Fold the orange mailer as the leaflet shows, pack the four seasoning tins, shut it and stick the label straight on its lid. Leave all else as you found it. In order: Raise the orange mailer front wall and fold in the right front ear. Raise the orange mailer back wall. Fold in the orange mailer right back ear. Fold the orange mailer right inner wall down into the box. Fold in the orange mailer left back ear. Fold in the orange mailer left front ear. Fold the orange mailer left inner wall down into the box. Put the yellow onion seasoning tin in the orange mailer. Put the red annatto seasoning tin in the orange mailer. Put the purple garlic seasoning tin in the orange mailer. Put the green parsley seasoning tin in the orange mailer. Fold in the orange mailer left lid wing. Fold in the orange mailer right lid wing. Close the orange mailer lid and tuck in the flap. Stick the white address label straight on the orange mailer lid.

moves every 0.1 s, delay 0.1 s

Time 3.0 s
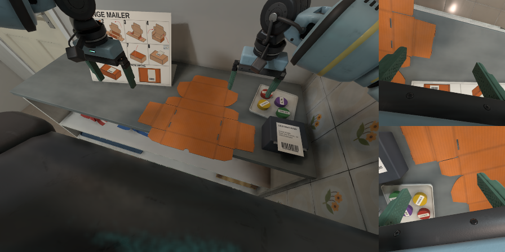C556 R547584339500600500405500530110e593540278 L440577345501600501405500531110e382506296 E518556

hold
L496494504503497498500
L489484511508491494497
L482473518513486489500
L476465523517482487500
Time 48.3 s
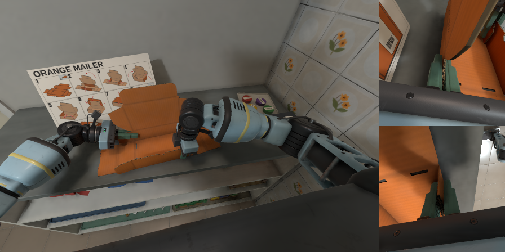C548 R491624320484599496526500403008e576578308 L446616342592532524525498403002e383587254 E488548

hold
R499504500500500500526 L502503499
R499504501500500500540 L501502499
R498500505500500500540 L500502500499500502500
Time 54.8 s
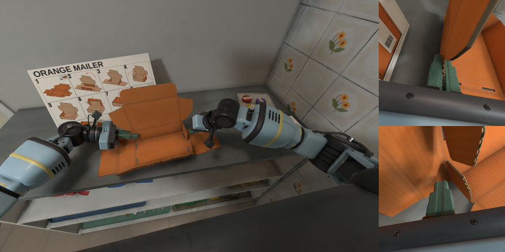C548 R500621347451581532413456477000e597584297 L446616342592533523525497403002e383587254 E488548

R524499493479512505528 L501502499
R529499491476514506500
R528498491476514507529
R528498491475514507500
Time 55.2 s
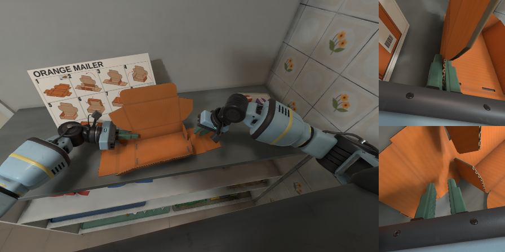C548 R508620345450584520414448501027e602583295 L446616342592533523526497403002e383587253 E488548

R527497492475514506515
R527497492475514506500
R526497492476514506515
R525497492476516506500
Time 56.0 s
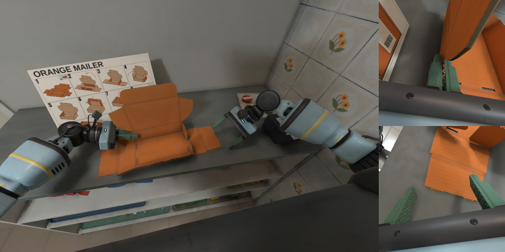C548 R532618337435574487446466577095e618579284 L446616342591533523526497403002e383587253 E488548

R514503492481519501508 L499500499501500497500
R510508494485515501500 L498498499502500494500
R506512496490510501500 L497496499503500492500
R502509497495505500500 L496496499503500492500
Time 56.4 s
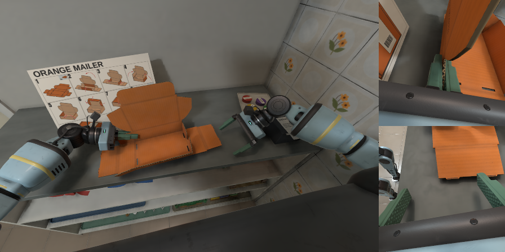C548 R537620334430570486467486593110e622578280 L446616341593528524525497403002e384588253 E488548

L496497500502500493500
L497499500502500495500
R498500500 L498500500502500496500
R491498498499500504500
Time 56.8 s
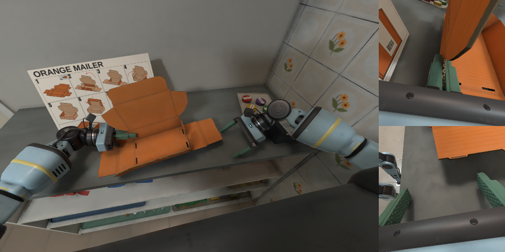C548 R537622333430570486471490595110e622579279 L445614341595519524525497403002e385591252 E488548

R483496496498500508500
R480493495498500509500 L499502500500500500500
R480490495498500508500 L500503500500500501500
R484490496499500503500 L500504500500500502500
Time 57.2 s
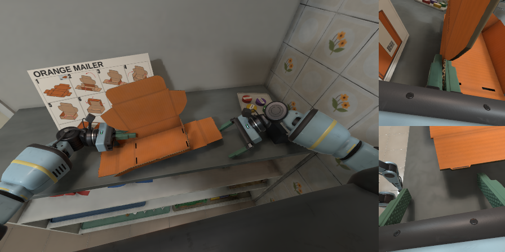C548 R531620331423562485472490596110e621581279 L444613341595518524525497403002e385591252 E488548

R487488497501500497500 L501504500499500504500
R481481494504501489500 L502505501499500506500
R473476490508503482500 L503505501499500507500
R467478488510504482500 L503504501499500506500
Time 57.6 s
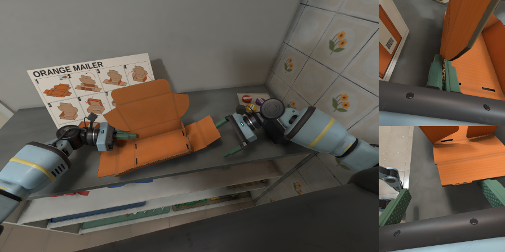C548 R524614329426566486473489596110e619580282 L445615341594526524525497403002e384589252 E488548

R466484489512505485500 L503503502499500505500
R467492490515507486500 L502502502499500504500
R468498491517508486500 L501502501
R472503494518507487500
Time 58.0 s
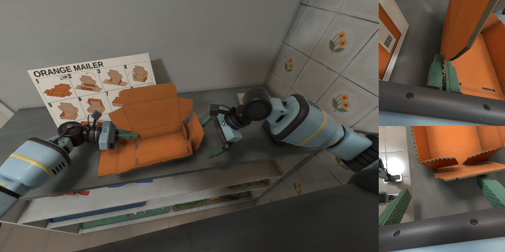C548 R510607324445583506477478595110e610577292 L446616342592533522525497403002e384587254 E488548

R476506497519506488500e465505519
R481509499518505489500e466510513
R485509501517504490500e467519505
R490507505511502493500e475518501
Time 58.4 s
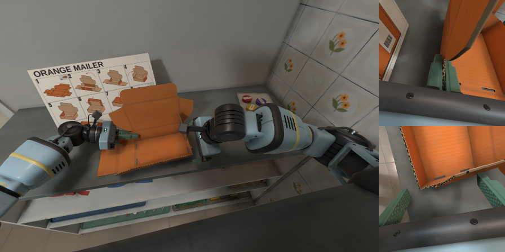C548 R499609323463586535480456588110e595581300 L446616342592533522525497403002e384587254 E488548

R494504510504500496500e486511500
R495502518e490508499
R494502522
R493503521499499499500
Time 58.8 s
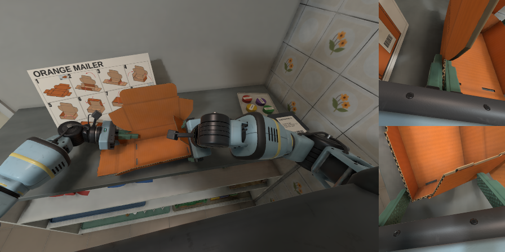C548 R496610327469584545479448583110e587586301 L446616342592533523525497403002e383587254 E488548

R492503519499499497500
R489505510496498495500
R485508503493497494494
R485510499490497493500
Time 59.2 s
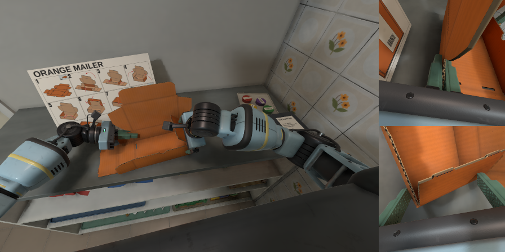C548 R493611334473587542476452584110e581585303 L445616342591533525527497404002e383587253 E488548

R487511499489497493493
R491512498488497493500
R494513498488498493500
R499514498488498494500
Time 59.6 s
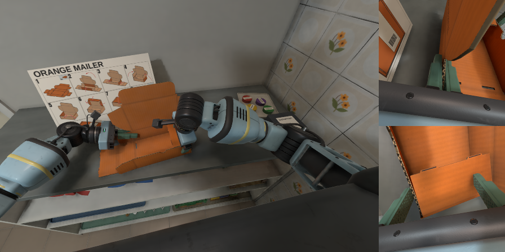C548 R488615333484596525467471590099e569583307 L445616343591533526528498404002e383587253 E488548

R506510499491498495511
R512507498497492497500e509497501
R515507496502484497500e519497500
R517506498506477496500e522495500
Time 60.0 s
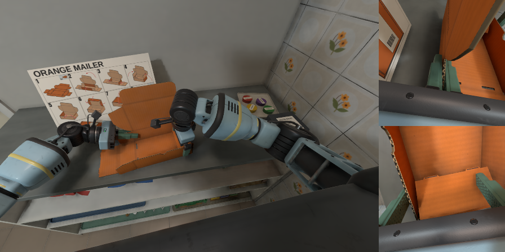C548 R490618332489598516460481590110e569582307 L446616342591533524527497404002e383587253 E488548

R518504502507470495492
R516502508507467494500
R512501511508466493475
R507500514508465491500
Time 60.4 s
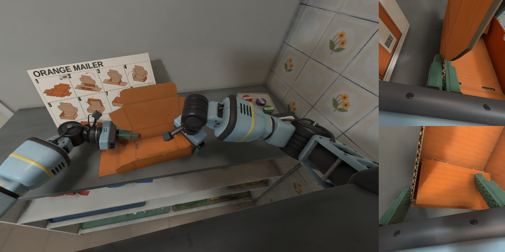C548 R496619332487597522426476563102e578579307 L446616342591533524526497403002e383587253 E488548

R502499516508465489472e501483507
R496499517508466489500e495482508
R492501516507467489474e491485507
R490503513506469487500
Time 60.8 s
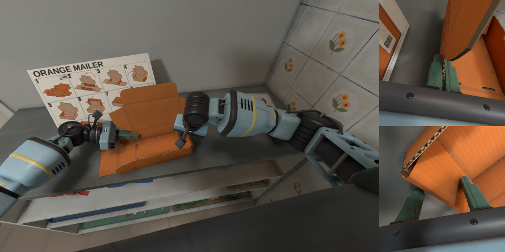C548 R496618339487595528402483512060e579573310 L446616342591533523526497403002e383587254 E488548

R491505509505473486490
R495507506502484491500
R500510504501495497494
R503511503501499500500
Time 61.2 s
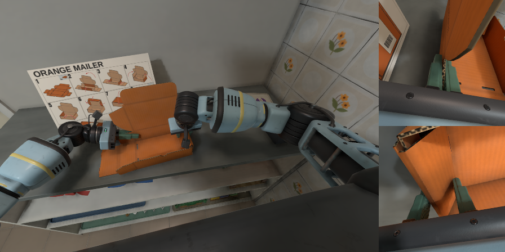C548 R492620343492595530403500474036e573569312 L447616342591533523526497403002e384587254 E488548

R503509503502500501494
R502507502
R502506501502500500492
R503504501
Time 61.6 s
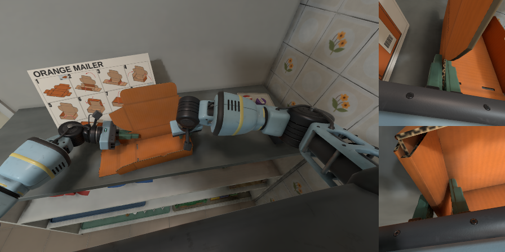C548 R493624344491594532404500473024e574571311 L446616342591533523526497403002e383587254 E488548

R504503500500500500491
R502502500500501500492
R501502500500501499495
R501502501500500499495
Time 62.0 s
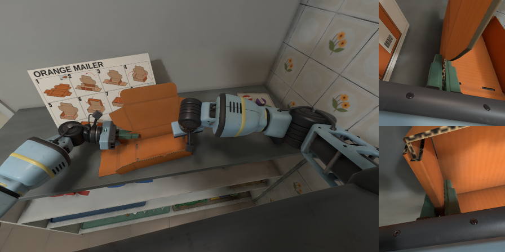C548 R494624344490594533404500473009e575571311 L446616342591533523526497403002e383587254 E488548

R500502501500500499495
hold
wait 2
R500502502505500501507
R499503504509500502500
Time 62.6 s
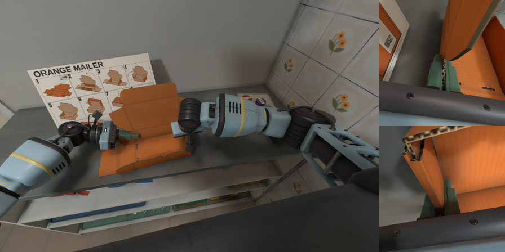C548 R494624344491594533404500473009e575571311 L446616342591533523526497403002e383587254 E488548

R498503506513500503500
R498503506513500504500e506504498
R498505507515501504500e506505497
R498506508517501504500
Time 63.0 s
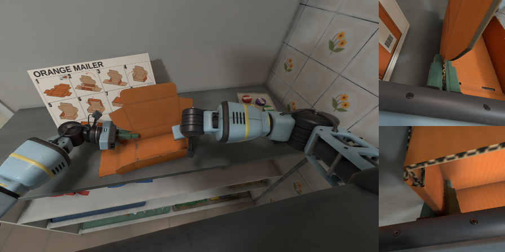C548 R493624345486586549404500472009e578572310 L446616342591533524526497403002e383587254 E488548

R498509507515501504500
R499513506514501504500
R499517504513501503507
R500520502511501503500 L500502500500501500500
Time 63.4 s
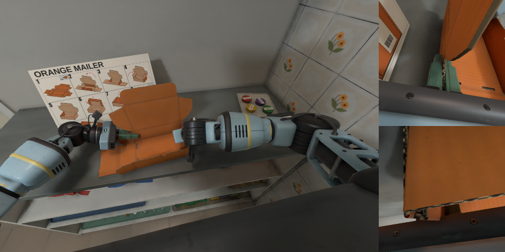C548 R493624348482577561404500471009e580575309 L446616343591533524526498404002e383587254 E488548

R500521502
R500522501
hold
hold
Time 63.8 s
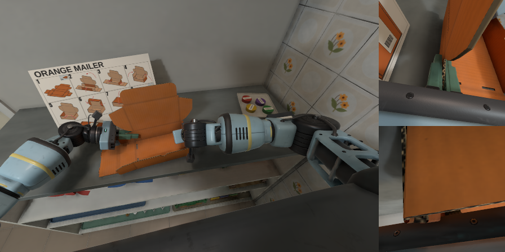C548 R492624348481575563404500472009e580575309 L446616343591533524526498404002e383587254 E488548

R500514502504500500490
R500507503501500500500 L500502500500501500524
R499505503501500500500
hold
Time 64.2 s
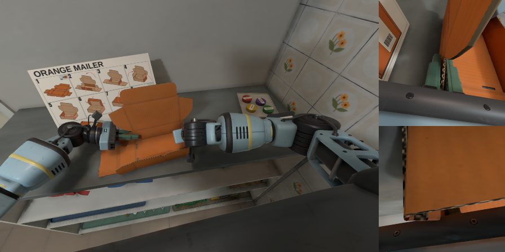C548 R493623347482576562404500471009e580575309 L446617342591534524526498404014e383587253 E488548

hold
L498499501
L489497498
L478494494
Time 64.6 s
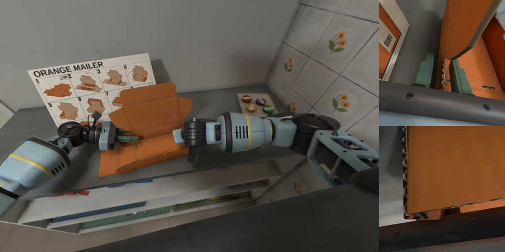C548 R492623347481576562404500471009e580575309 L445616342591533523526498403026e383587253 E488548

L467491491499499500500
L459490489499498500500
L454489489501499501500
L455490491502501503489
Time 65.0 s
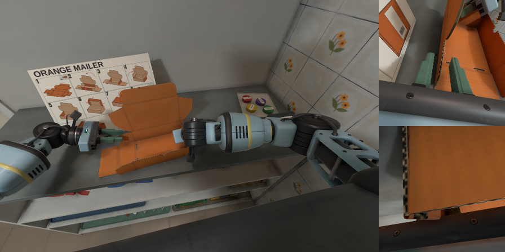C548 R492623348482577562404500471009e580575309 L430612337591534525527498404026e377584248 E488548

L471497501508505509500
L491507512515509515484
L501511519518512518500e509491522
L502512519518512519495
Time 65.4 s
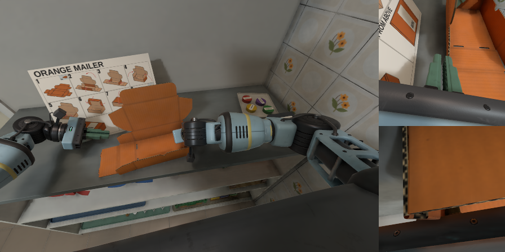C548 R492623348481577562404500471009e580575309 L420612340586546523514522403005e376579251 E488548

L503511515519513518500
L506511510519513516500
L511510504520514513500
L516511498522516510500
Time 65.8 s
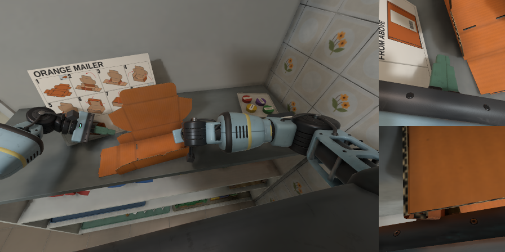C548 R492623348482577562404500471009e580575309 L422616345578559523490547412000e378577255 E488548

L517511495522516509500
L515509495521515508500
L511506496518512507500
L506503497514509505500
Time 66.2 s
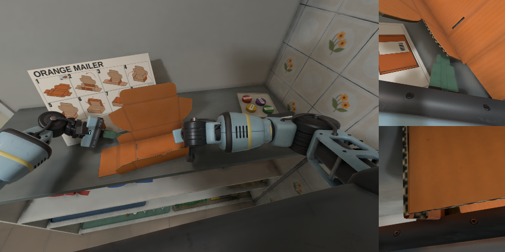C548 R492623348482577562404500471009e580575309 L429620342576561524464569437000e378581253 E488548

L504500498513508505500
L504501497513507505500
L504501490514504505500
L504501484514501506500
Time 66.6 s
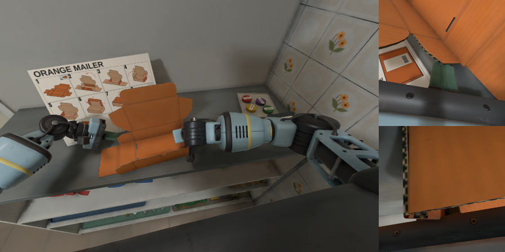C548 R492623348482577561404500471009e580575309 L431620341574561529452577458000e377582250 E488548

L507501482513500509500
L511500483512500511500
L513500488508501511500
L511500493505502510500
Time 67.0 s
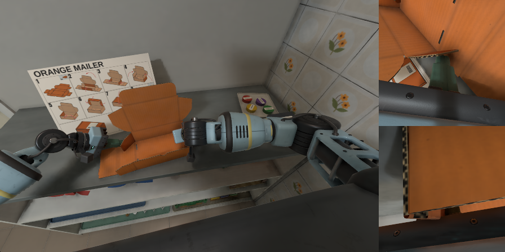C548 R492623348481577561405500470009e580575309 L435620333565564541441576473000e371581239 E488548

L509500496504502509500
L510501496503502509500
L515501497501501511500
L520501499499499513500
